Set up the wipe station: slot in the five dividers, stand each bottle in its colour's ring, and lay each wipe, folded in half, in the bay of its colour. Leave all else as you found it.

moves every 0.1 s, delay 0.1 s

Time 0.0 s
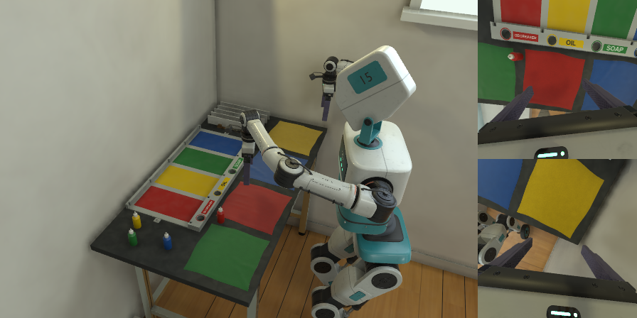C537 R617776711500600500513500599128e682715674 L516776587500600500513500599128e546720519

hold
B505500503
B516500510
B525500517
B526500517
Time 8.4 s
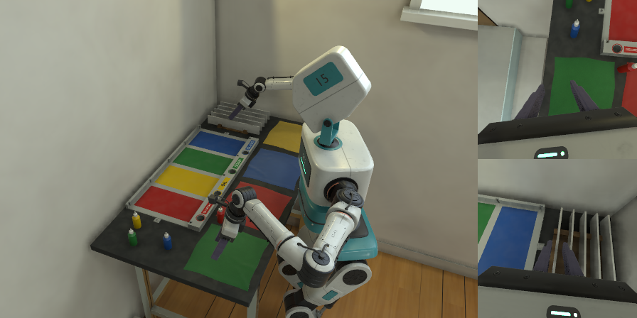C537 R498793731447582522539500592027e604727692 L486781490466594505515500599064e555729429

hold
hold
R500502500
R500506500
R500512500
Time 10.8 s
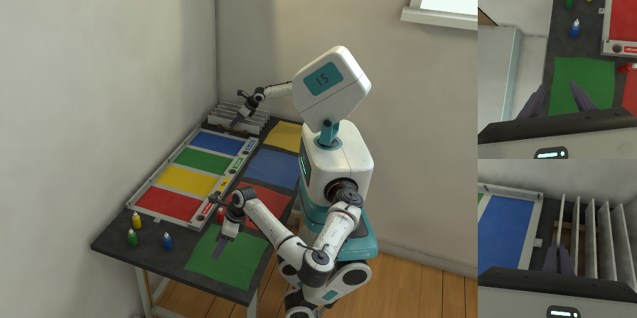C537 R498807731447582523540500592005e601728693 L486781490466594504514501599064e555729429

R500485500
R500479499e506501499
R497476493
R492476484
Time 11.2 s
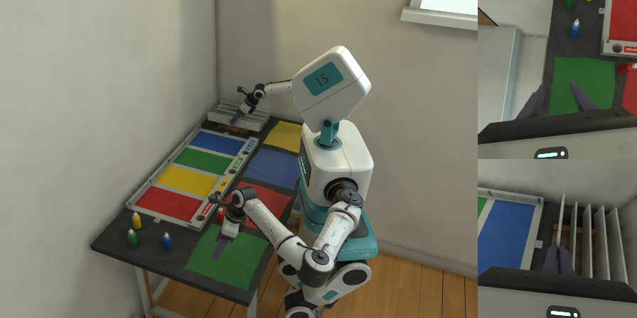C537 R498798730447582523540500592005e604728693 L486781490466594504514501599064e555729429

R487485472
R484495463
R482500459
R482500459499499500500
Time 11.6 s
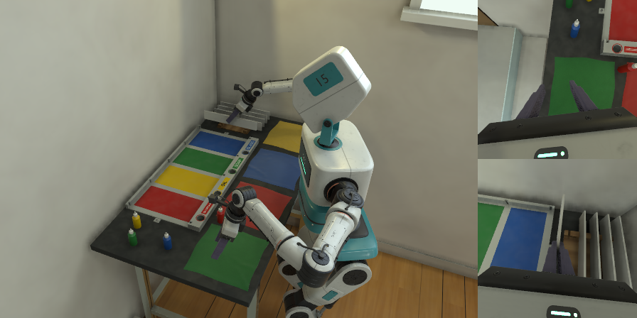C537 R492794718447582523540500592005e601728693 L486781490466594504514501599064e555729429

R481500459
R482500459
R482500459
R482500459
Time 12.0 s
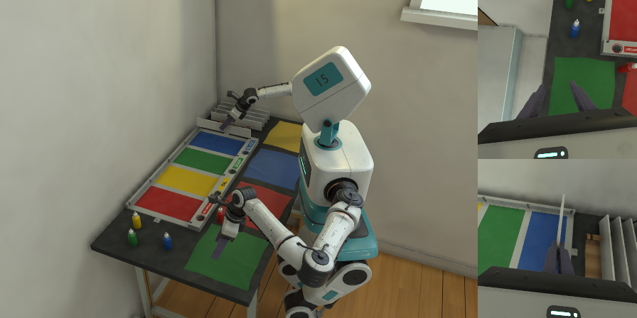C537 R483794697447582522539500592005e592731695 L486781490466594504514501599064e555729429

R482501459
R482500459
R482500459
R482500459
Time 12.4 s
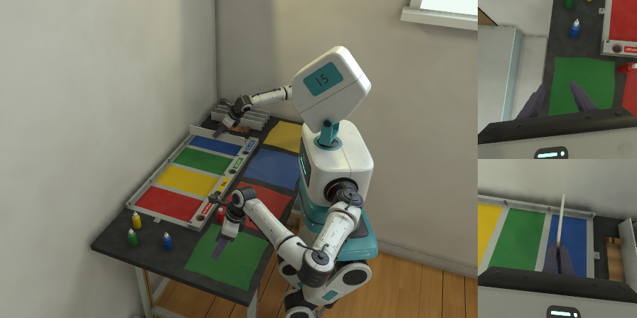C537 R475795679447582522539500592005e579738694 L486781490466594504514501599064e555729429

R482500459e464512493
R482500459
R482500459
R482501459
